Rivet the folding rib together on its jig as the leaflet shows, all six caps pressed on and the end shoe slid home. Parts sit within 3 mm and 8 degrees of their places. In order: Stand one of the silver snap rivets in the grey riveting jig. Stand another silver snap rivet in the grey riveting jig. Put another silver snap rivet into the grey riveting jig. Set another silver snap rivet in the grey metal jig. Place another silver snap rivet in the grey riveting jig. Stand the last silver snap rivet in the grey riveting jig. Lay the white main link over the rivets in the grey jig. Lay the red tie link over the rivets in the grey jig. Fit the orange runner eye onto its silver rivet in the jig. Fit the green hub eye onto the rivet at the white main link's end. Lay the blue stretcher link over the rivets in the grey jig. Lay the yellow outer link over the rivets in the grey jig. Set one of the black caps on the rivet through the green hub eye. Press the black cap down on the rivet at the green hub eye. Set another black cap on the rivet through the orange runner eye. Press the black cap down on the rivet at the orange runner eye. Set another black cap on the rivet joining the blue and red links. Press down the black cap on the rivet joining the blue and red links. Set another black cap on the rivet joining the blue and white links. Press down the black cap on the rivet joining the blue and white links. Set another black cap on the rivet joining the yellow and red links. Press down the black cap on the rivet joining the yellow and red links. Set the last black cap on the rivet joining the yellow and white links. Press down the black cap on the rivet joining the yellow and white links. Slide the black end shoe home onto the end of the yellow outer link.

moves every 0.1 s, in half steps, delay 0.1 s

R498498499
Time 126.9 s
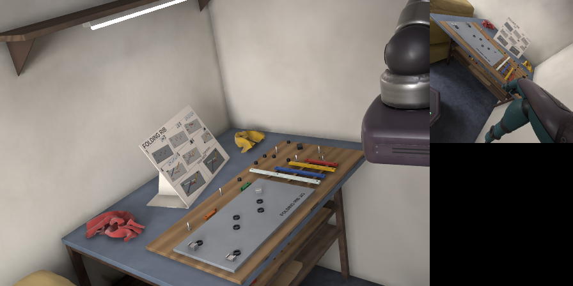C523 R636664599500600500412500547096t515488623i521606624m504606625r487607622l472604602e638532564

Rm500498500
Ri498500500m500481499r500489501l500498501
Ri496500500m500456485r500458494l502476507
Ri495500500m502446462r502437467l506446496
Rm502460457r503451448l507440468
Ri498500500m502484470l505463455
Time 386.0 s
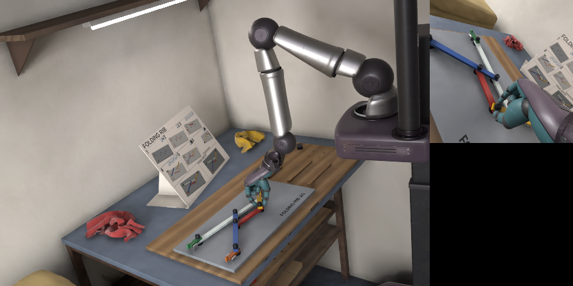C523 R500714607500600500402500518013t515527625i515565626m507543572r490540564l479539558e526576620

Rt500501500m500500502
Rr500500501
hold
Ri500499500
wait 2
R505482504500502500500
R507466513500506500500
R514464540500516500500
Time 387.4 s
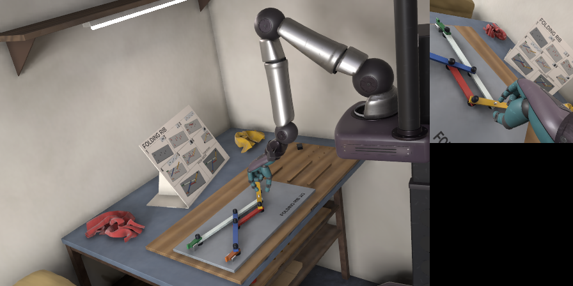C523 R505709625500600500410500544012t515528625i515566626m507543574r490540566l479539559e533570626

R538498615500550500500
R539498617500550500500
R538498615500550500500
R538498615502550501500
R538500615500550500500
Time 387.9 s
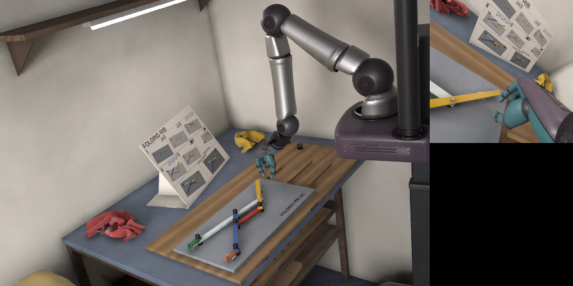C523 R513709649500600499432501573012t515528625i515566626m507543574r490540566l479539559e538569634

R538500615500550500500
R538500615501550498500
R536498614501550498500
R536498614501550498500
R536498614500550500500e497514507
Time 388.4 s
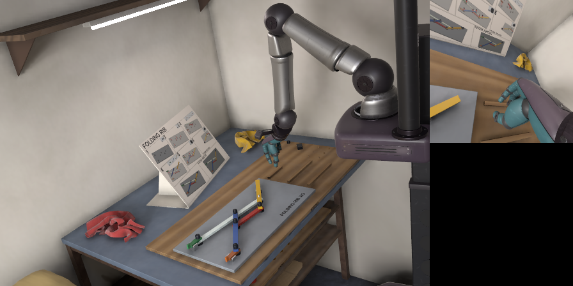C523 R520709673500600499462501593012t515528625i515566626m507543574r490540566l479539559e541570637

R537500613502550501500e489520504
R539498614502550501500e477526494
R539498614501550498500e456538478
R537500613501550498500e433556459
R535500606501548498500
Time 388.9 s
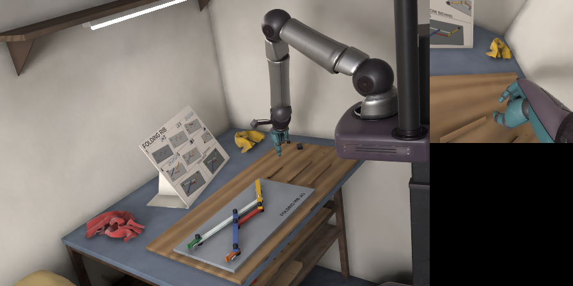C523 R528709697500600499498501600012t515528625i515566626m507543574r490540566l479539559e535576636

R531500602500544500500e385626407
R528494602502542501500e389662402
R527492607503544500500e417680431
R530492609503548500500e454676468
R535494613501550498500
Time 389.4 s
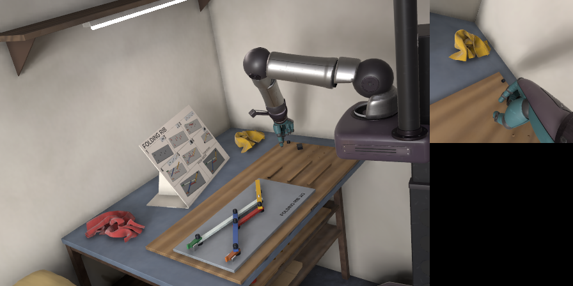C523 R534709719499600499530501595012t515528625i515566626m507543574r490540566l479539559e517606621

R537500613501550498500
R537506610501548498500
R534514597501544498500
R530520584501538498500
R523526560503528500500
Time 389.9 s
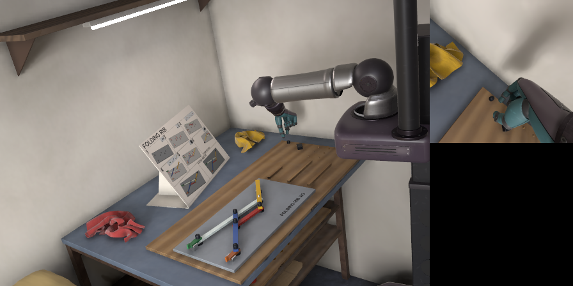C523 R540711741500600499559501581012t515528625i515566626m507543574r490540566l479539559e523628634

R515530538502518501500
R509524518
R505514507
hold
R501500498
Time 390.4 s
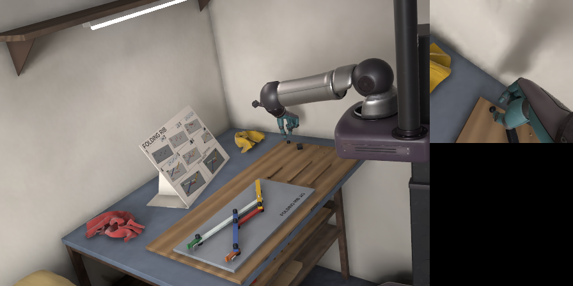C523 R542715746500600500565501576012t515528625i515566626m507543574r490540566l479539559e528633640

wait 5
R501498496
hold
hold
R501498498
hold
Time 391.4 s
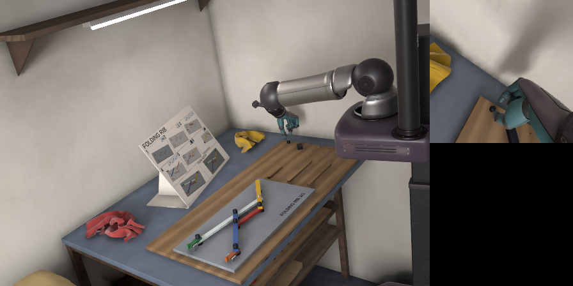C523 R542715746500600500565501576012t515528625i515566626m507543574r490540566l479539559e528633639

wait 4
R501510498
R501522498
R501532498
R503532500
R503524500
R501516498e506520499
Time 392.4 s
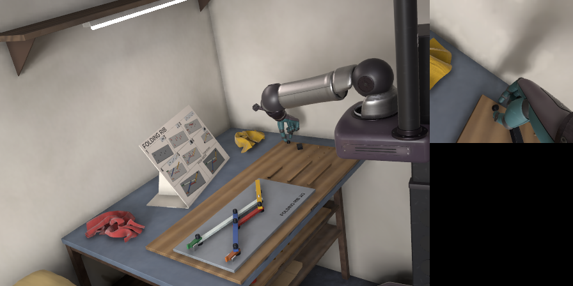C523 R542720746500600500565501576012t515528625i515566626m507543574r490540566l479539559e530636640

hold
R501504498
hold
Rt500506500i500493500
hold
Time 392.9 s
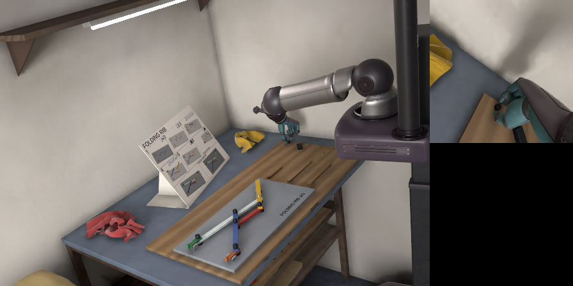C523 R542722746500600500565501576012t515528625i515565626m507543574r490540566l479539559e530638640

R501500498t500506500i501493500
Rt500501499i501495499
Rt500504499i501494498m500500499r500500499l500500499
Rm500500497r500500498l500500498
R500500497r500500497
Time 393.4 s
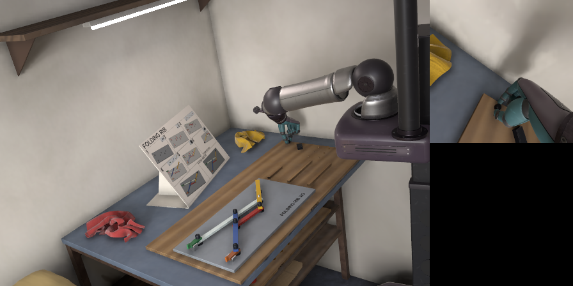C523 R543722746500600500565500576005t515532624i516560626m507544574r490540565l479539559e530638640

Rt501503499m500500497l500501498
Rr500501498
hold
hold
R501480496
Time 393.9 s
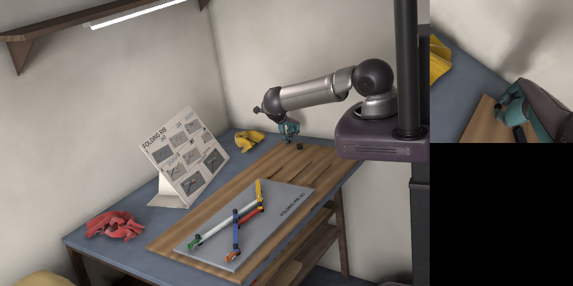C523 R542722746500600500565500576004t515533624i515560626m507544570r490541562l478540556e530638640

R499460492500498500500
R492434475500490500500
R485422455500480500500
R475430426500468500500
R470446404500460500500e439412407
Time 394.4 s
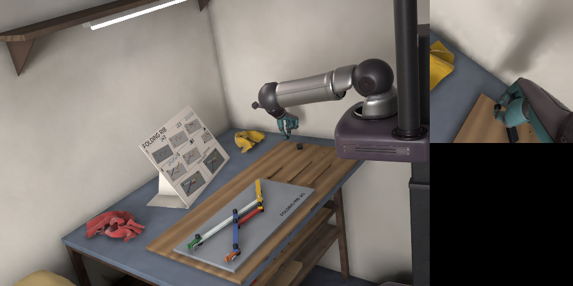C523 R541712741499600500560501580004t515532624i516559626m507544570r490541562l478540556e522627633

R467470388500456497500e448410409
R465484384500454497500e463404419
R465494384498452499500e483382442
R464498386500452500500
R467500391500454500500
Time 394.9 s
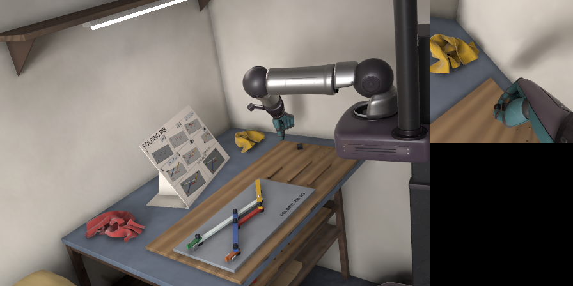C523 R533707719500600500532500595005t515532624i516559626m507544570r490541562l478540556e516605618

R470502394498456499500
R469500395498458499500e603342591
R463496393498454499500e610370589
R458494389500452500500e591410566
R455494387500450503500e567440541
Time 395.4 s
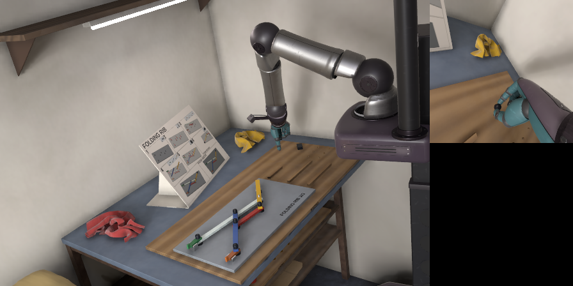C523 R527707697501600500501500600004t515532624i516559626m507544570r490541562l478540556e533575632

R457496385500450503500e545460524
R458496386497452503500e530472511
R461498386499452502500e517480504
R461498386499452502500
R462500385499452502500
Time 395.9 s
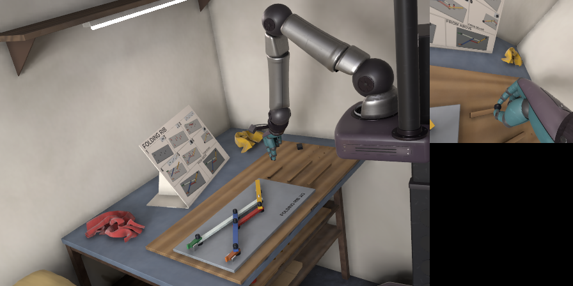C523 R518707673501600500466500594004t515532624i516559626m507544570r490541562l478540556e539569634

R462500385499452502500
R464500386499452502500
R463498387499452502500
R463498387499452502500
R464500386498452499500
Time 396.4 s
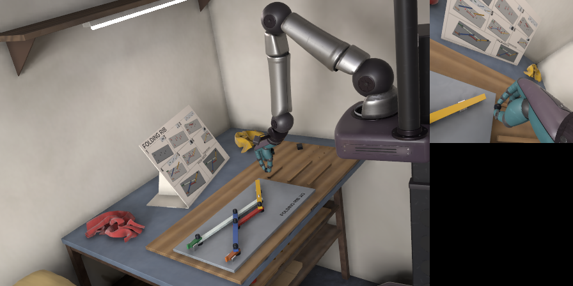C523 R510707650500600500436500577004t515532624i516559626m507544570r490541562l478540556e537568630

R466502390500454500500
R467504394500456500500
R472506408499460502500
R476508421499466502500
R483512442499476502500
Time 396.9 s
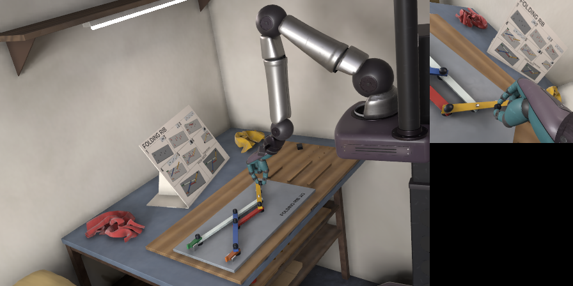C523 R502707628500600500415500553005t515532624i516559626m507544570r490541562l478540556e532569623

R489518460500484500500
R495516478
hold
R500502497499498502500
hold
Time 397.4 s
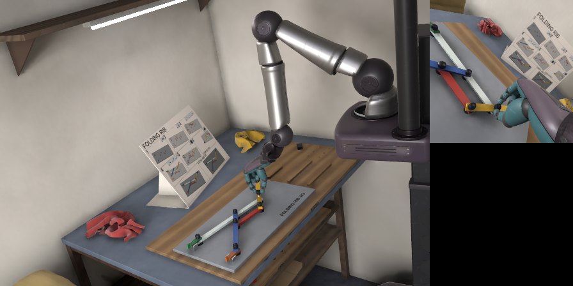C523 R500710621501600500411500545004t515532624i516559626m507544570r490541562l478540556e529572622

hold
hold
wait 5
R503500503
hold
hold
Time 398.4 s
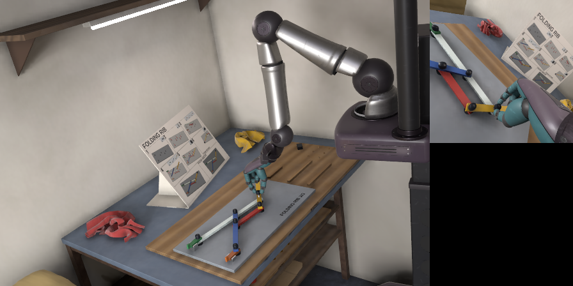C523 R500711621500600500410500544004t515532624i516559626m507544570r490541562l478540556e530572623

hold
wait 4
R502502501499500494500
R500504503498500490500
R499508502498500490500
R500510500
